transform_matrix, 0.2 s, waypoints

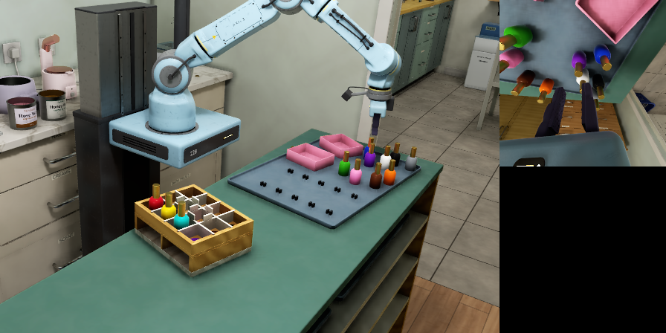R 635 221 1003, 5 1 -100, -35 94 -1, 26. Base. Camera 1105 -1252 1524, -47 78 -41, 84 54 7
matrix: -0.936 -0.348 0.048 0.635 -0.348 0.937 0.012 0.221 -0.050 -0.005 -0.999 1.003; gripper: 0.026
base: 0.000 0.000 0.000

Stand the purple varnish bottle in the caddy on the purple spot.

matrix: -0.936 -0.347 0.051 0.635 -0.347 0.938 0.015 0.222 -0.053 -0.003 -0.999 0.996
